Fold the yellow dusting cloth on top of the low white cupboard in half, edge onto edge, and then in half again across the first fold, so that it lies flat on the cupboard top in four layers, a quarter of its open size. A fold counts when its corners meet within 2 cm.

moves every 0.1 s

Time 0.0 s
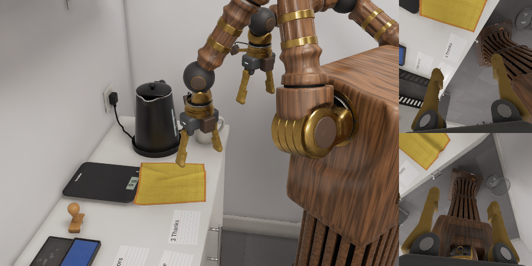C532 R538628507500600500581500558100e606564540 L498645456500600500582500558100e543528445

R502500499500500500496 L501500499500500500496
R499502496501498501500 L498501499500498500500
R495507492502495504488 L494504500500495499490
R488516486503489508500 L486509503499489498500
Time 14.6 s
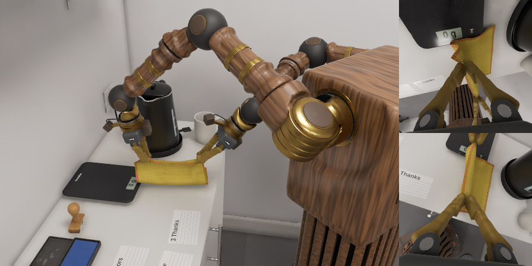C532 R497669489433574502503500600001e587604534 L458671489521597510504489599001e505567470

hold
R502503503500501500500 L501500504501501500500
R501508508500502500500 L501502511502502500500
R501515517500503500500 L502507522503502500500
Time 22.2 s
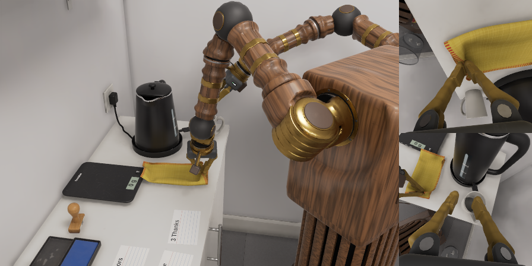C532 R505651544434575502503500600029e615585554 L499691503500594534400500499000e520565479

hold
L503501498
L503502499500501500520
L506502499
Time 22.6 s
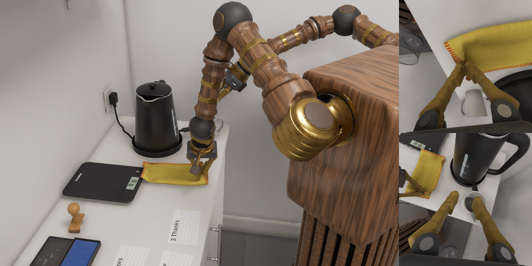C532 R505651544434575502503500600029e615585554 L499691503500594534400500499003e520565479

L510502499500500500531
L513500498
L513498498500500500503
L508492498500500502500
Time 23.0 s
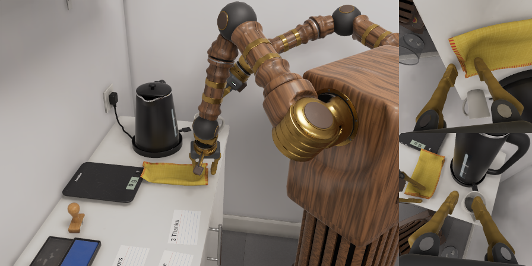C532 R505651544434575502503500600029e615585554 L502691503499594534400500499037e524565480

L502488498500500504500
L500489498
hold
hold
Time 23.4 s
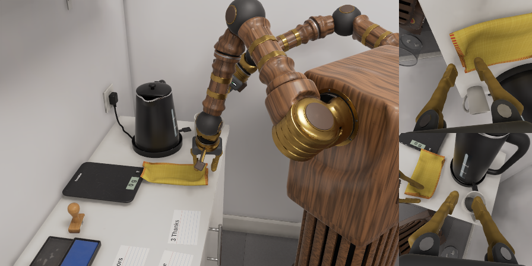C532 R505651544434575502503500600029e615585554 L502688503496594534400496499037e528563481

hold
hold
L504508496500505500500
L505514495500508500500e482518502
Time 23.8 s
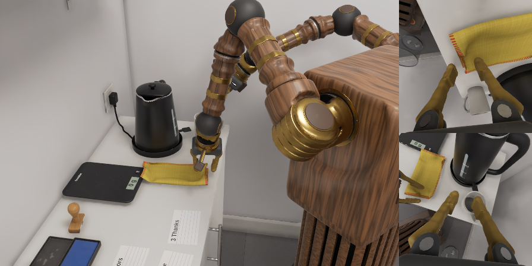C532 R505651544434575502503500600029e615585554 L502689503497594534400496502037e528563481

L505516495500508500500e480519502
L503512497e479515499
L503508498e482511498
L503505498500500500491e484509498
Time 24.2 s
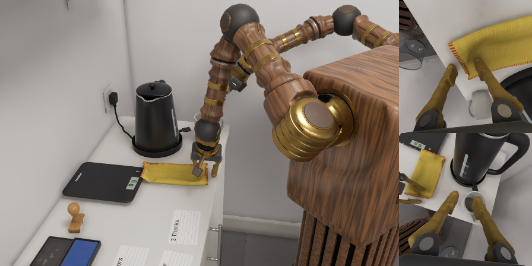C532 R505650544434575502503500600029e615585554 L502693502498594535400496507037e525567482

L501504498
L497504498500500500483
L494504499
L494504499500500500490
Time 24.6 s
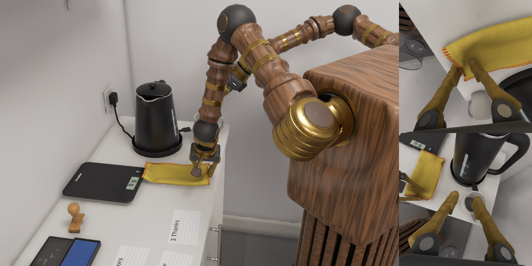C532 R505651544434575502503500600029e614585554 L501693502498594534400496507016e523567481

L493504500500500500491
L492504499500500500495
L494504499
hold
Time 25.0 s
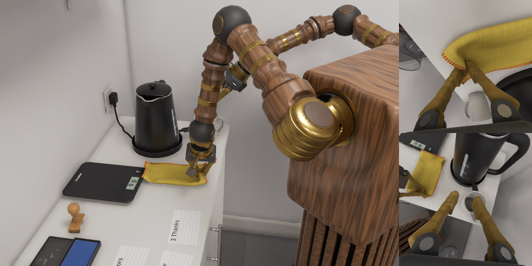C532 R505651544434575502503500600029e614585554 L498693503498594535400495507002e520568480

L502501498
L506497498
L510492498500502500500
L516486498500503500500
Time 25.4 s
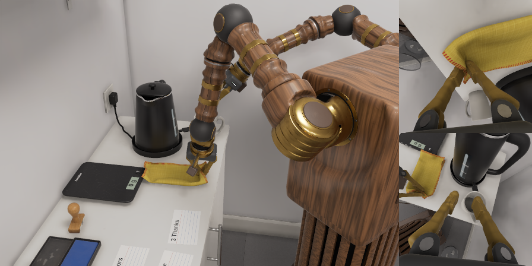C532 R505651544434575502503500600029e614585554 L499692503498594534400495508002e521567480

L523483497500503500500
L527484496500503499500
L525488496500503499500
L520492496500503499500
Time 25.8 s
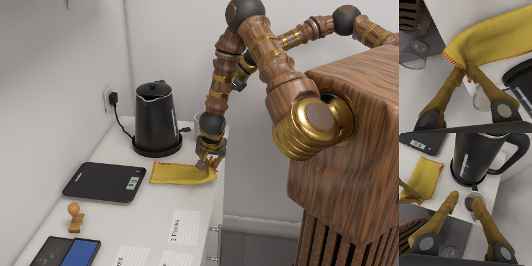C532 R505651544434575502503500600029e614585554 L506687502499594534401495511002e528561480

L513496497
hold
hold
hold
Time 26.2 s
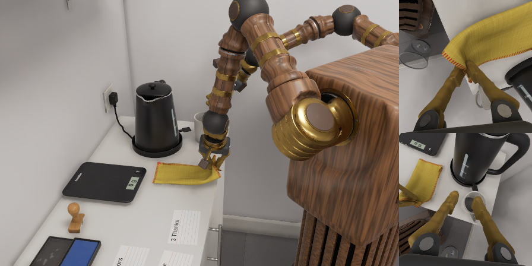C532 R505651544434575502503500600029e614585554 L508686502500594534401496512002e530560480

L500496499499500497500
L498492499499500494500
L496488499499500492500e444493465
L499489497498500490500e439497459
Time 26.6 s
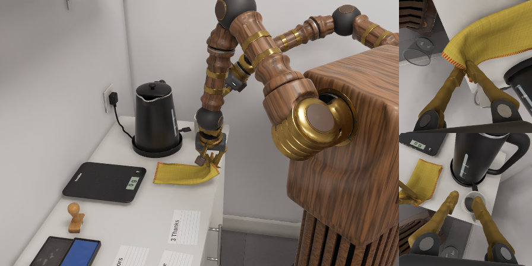C532 R505651544434575502503500600029e615585554 L507683502506594533401503512002e522557474

L496489497498500491500
L490487502500499493500
L484484504502499493500
L479480503501498488500
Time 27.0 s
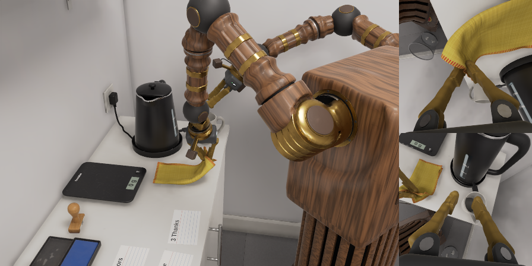C532 R505651544434575502503500600029e615585554 L502678504516593534401512511002e506554460

L472478503499500484500
L464482501497500482500
L460492500496500481500
L462503500497500482500
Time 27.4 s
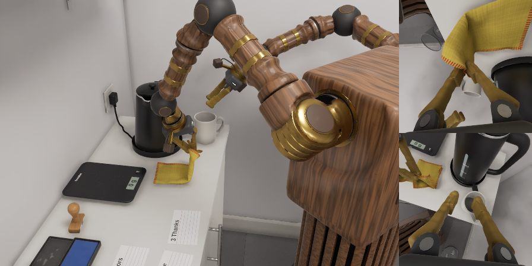C532 R505651544434575502503500600029e615585554 L489672506535588531407534511002e510557466

L466513501498500482500
L468521501499500484500
L471526500499500486500
L475526500499500490500
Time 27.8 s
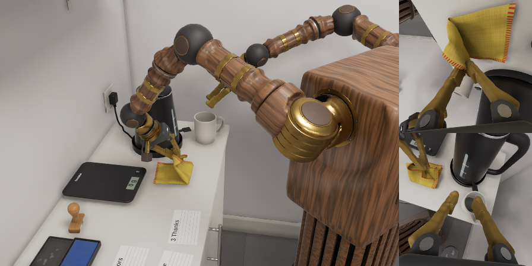C532 R505651544434575502503500600029e615585554 L478680507552580528415552510002e498575467

L480523500499499492500
L484520500500499494500
L487516500500499496500
L491512499
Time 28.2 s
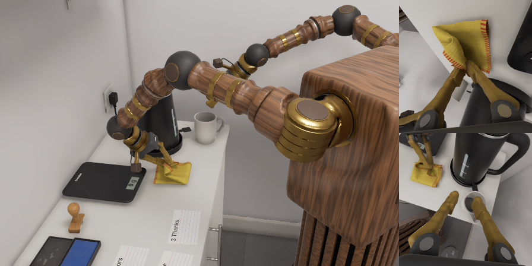C532 R505651544434575502503500600029e615585554 L472687507558577527419558509002e491590465

L495507499500500499500
hold
hold
L501499498501499500500
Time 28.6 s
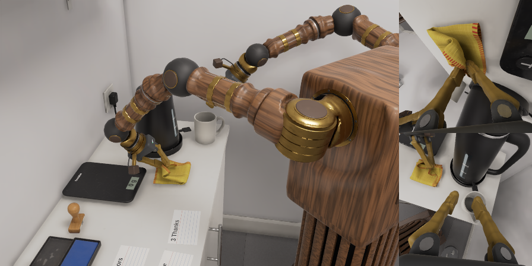C532 R505651544434575502503500600029e615585554 L470689507559576527420559509002e490594465

hold
hold
L502498498500500500520
hold
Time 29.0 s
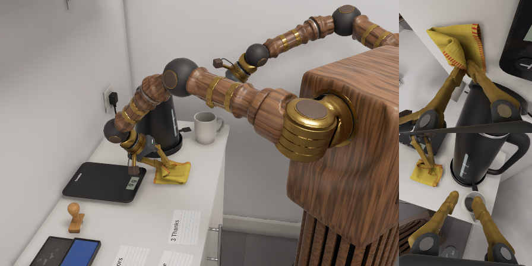C532 R505651544434575502503500600029e615585554 L470689507559576528420559509008e490594465

hold
L502499499
L502497499
L501493499
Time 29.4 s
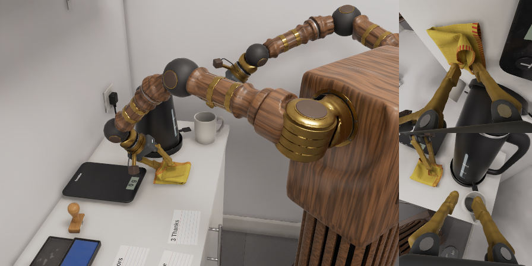C532 R505651544434575502503500600029e615585554 L470689507559576528420559509022e490594465

L500488498501502501504
L499483498502506503500
L499481497503513506509
L500484496505522511500
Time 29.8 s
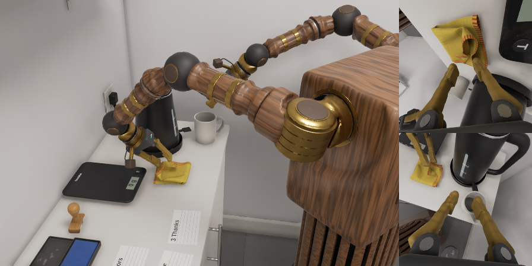C532 R505651544434575502503500600029e615585554 L469683507558578524418555518031e491591465

L501489495506531514506
L501493495507536517500e514506517
L500494494507539518506e516505519
L500495494507540519500
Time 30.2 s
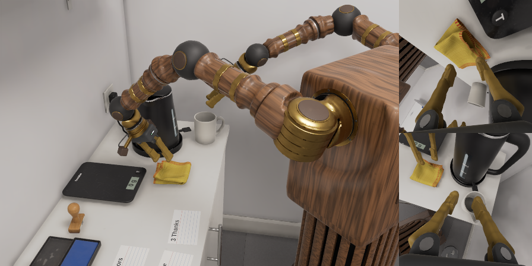C532 R505651544434575502503500600029e615585554 L469681506548588507426535557043e496585469

L500495495508540519506
L500495495508540519500
L499495496508540519505
L499495496507540519500
